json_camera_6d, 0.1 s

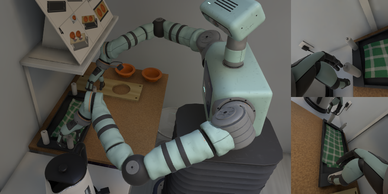R -232 -32 1254, -4 75 66, -74 41 -53, 34, tips 13 16 105, 18 63 106, 3 62 105. L -285 168 1011, -8 75 66, 89 -25 38, 35, tips 13 -15 105, 18 -63 106, 3 -63 106. Base. Camera 1692, 7 -76 -64
{"right": {"position": [-0.232, -0.032, 1.254], "rotation": [0.668, 0.510, -0.541, -0.743, 0.415, -0.526], "gripper": 0.034, "thumb": [0.013, 0.016, 0.105], "index": [0.018, 0.063, 0.106], "middle": [0.003, 0.062, 0.105]}, "left": {"position": [-0.285, 0.168, 1.011], "rotation": [-0.451, -0.614, 0.648, 0.889, -0.248, 0.385], "gripper": 0.035, "thumb": [0.013, -0.015, 0.105], "index": [0.018, -0.063, 0.106], "middle": [0.003, -0.063, 0.106]}, "base": [0.000, 0.000, 0.000]}

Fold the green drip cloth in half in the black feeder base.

{"right": {"position": [-0.218, -0.027, 1.240], "rotation": [0.669, 0.508, -0.542, -0.742, 0.416, -0.526], "gripper": 0.039, "thumb": [0.013, 0.014, 0.104], "index": [0.018, 0.064, 0.105], "middle": [0.004, 0.065, 0.105]}, "left": {"position": [-0.276, 0.175, 0.995], "rotation": [-0.452, -0.612, 0.649, 0.889, -0.249, 0.383], "gripper": 0.041, "thumb": [0.013, -0.012, 0.105], "index": [0.018, -0.066, 0.106], "middle": [0.003, -0.066, 0.106]}, "base": [0.000, 0.000, 0.000]}
